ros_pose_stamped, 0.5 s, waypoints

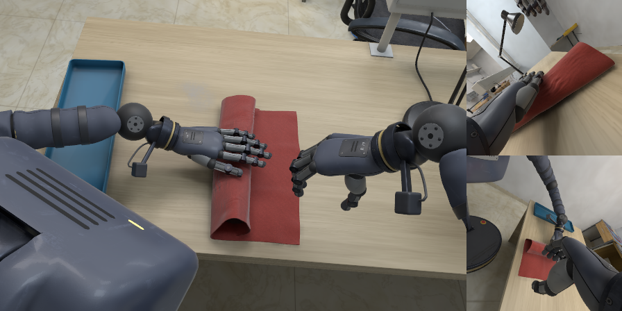R 458 -110 193, 0 0 -100, -17 99 0, 60, tips 15 10 125, 21 84 125, 4 84 125, -13 85 122, -28 87 109. L 525 106 -8, 21 -41 -89, -41 79 -46, 28, tips 55 -105 72, 27 -143 97, 5 -153 102, -18 -144 97, -40 -122 85. Camera 30 -152 821, 53 26 -81, 52 -85 7
right_pose: {position: {x: 0.4579, y: -0.1104, z: 0.1933}, orientation: {x: 0.086, y: -0.996, z: 0.000, w: 0.000}}
right_gripper: {position: 0.0597}
right_thumb: {thumb_x: 0.0147, thumb_y: 0.0096, thumb_z: 0.1246}
right_index: {index_x: 0.0213, index_y: 0.0843, index_z: 0.1253}
right_middle: {middle_x: 0.0037, middle_y: 0.0843, middle_z: 0.1252}
right_ring: {ring_x: -0.0126, ring_y: 0.0850, ring_z: 0.1216}
right_little: {little_x: -0.0276, little_y: 0.0870, little_z: 0.1092}
left_pose: {position: {x: 0.5251, y: 0.1057, z: -0.0078}, orientation: {x: -0.228, y: 0.944, z: -0.232, w: 0.054}}
left_gripper: {position: 0.0281}
left_thumb: {thumb_x: 0.0550, thumb_y: -0.1049, thumb_z: 0.0725}
left_index: {index_x: 0.0269, index_y: -0.1430, index_z: 0.0968}
left_middle: {middle_x: 0.0045, middle_y: -0.1530, middle_z: 0.1017}
left_ring: {ring_x: -0.0176, ring_y: -0.1445, ring_z: 0.0970}
left_little: {little_x: -0.0400, little_y: -0.1225, little_z: 0.0847}

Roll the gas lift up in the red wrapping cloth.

right_pose: {position: {x: 0.4585, y: -0.1106, z: 0.1932}, orientation: {x: 0.086, y: -0.996, z: 0.000, w: 0.000}}
right_thumb: {thumb_x: 0.0148, thumb_y: 0.0095, thumb_z: 0.1246}
right_index: {index_x: 0.0207, index_y: 0.0843, index_z: 0.1259}
right_middle: {middle_x: 0.0037, middle_y: 0.0843, middle_z: 0.1251}
right_ring: {ring_x: -0.0125, ring_y: 0.0853, ring_z: 0.1213}
right_little: {little_x: -0.0271, little_y: 0.0871, little_z: 0.1089}
left_pose: {position: {x: 0.4902, y: 0.1736, z: -0.0127}, orientation: {x: -0.224, y: 0.946, z: -0.226, w: 0.054}}
left_gripper: {position: 0.0296}
left_thumb: {thumb_x: 0.0561, thumb_y: -0.1040, thumb_z: 0.0745}
left_index: {index_x: 0.0270, index_y: -0.1430, index_z: 0.0968}
left_middle: {middle_x: 0.0044, middle_y: -0.1532, middle_z: 0.1016}
left_ring: {ring_x: -0.0177, ring_y: -0.1445, ring_z: 0.0970}
left_little: {little_x: -0.0401, little_y: -0.1222, little_z: 0.0849}
